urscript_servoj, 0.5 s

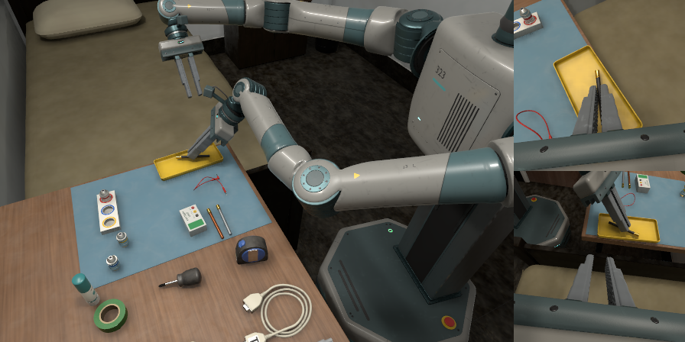R joints 78 55 -69 52 -60 103 -97, 645 -462 118, -11 67 -73, 99 16 0, 22. L joints 68 -18 -79 69 -155 85 72, 683 -286 26, 65 -12 -75, -18 -98 0, 7. Torso joints 600. Camera 697 513 733, -18 -68 -71, -97 25 0
servoj([1.3651, 0.9613, -1.1975, 0.9122, -1.0437, 1.7991, -1.6900]) # right
rq_move(212) # right
servoj([1.1935, -0.3147, -1.3866, 1.1994, -2.7059, 1.4787, 1.2513]) # left
rq_move(242) # left
set_torso([0.600])

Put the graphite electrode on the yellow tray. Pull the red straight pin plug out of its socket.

servoj([1.3673, 0.9611, -1.1973, 0.9117, -1.0437, 1.8011, -1.6886]) # right
servoj([1.2201, -0.3119, -1.4270, 1.1936, -2.6658, 1.4606, 1.2810]) # left
rq_move(220) # left
set_torso([0.598])
